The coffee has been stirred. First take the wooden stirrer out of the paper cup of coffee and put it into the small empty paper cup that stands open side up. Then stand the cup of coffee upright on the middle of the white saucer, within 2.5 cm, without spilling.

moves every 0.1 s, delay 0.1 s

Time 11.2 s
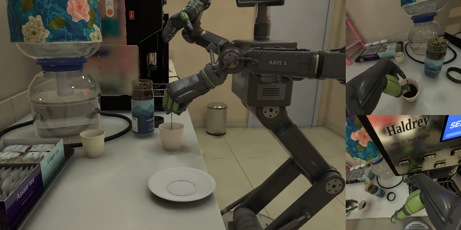C517 R508502558498567426406524524096t515488623i521606624m504606625r487607622l472604602e528503654 L503556452474587541594514530006t515469624i516440625m506457575r490460566l479461560e612520419

Lt500496500i500504500
Lt500496500i500505500
L501499501t500496500i501505500
Lt500496500i501505500
Lt500496500
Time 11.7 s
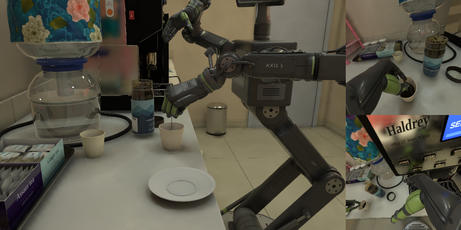C517 R508502558498567426406524524096t515488623i521606624m504606625r487607622l472604602e528503654 L503558453474587541594514530000t515463624i517447626m506457575r490460566l479461560e612520418

Lt500496500
Lt500495500
Lt500496498i501505498m500500499r500500499l500500499
Lt500493497i501509497m500500497r500500497l500500497
L500498501i501508497l501500497
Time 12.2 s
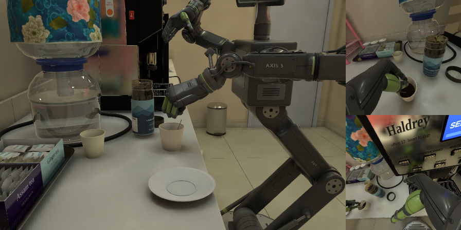C517 R508502558498567426406524524096t515488623i521606624m504606625r487607622l472604602e528503654 L503558453474587541594514531000t515460624i517449626m506456574r490460566l479461559e612520418

L501493501m500500497r500500497l501499497
L501487501m500500497r500500497l501499497
L501479501t501496499i501505499m500500497r500500497e502504499
L502472501m500500497r500499498l500499498e500505499
L502467501i501504499e497503499
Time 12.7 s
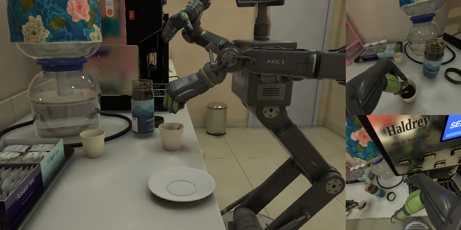C517 R508502558498567426406524524096t515488623i521606624m504606625r487607622l472604602e528503654 L503551453474587541594514531000t515460624i517449625m506456569r490460561l479460555e612521418

L503468502t500496499l500500501e495502499
L502475502l500500501e497503498
L501484501m500500501
L500491501
hold
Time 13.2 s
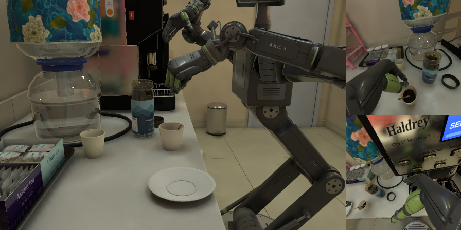C517 R508502558498567426406524524096t515488623i521606624m504606625r487607622l472604602e528503654 L504539453474587541594514530000t515460624i517449626m506456568r490459560l478459555e610522418

hold
Lt500496498
Lt500497499
L501500500499502501500t500501499i499498500m500500501r500500501l500501501
L501501498499505502500t500509500i498488501m500500504r500500504l501501503
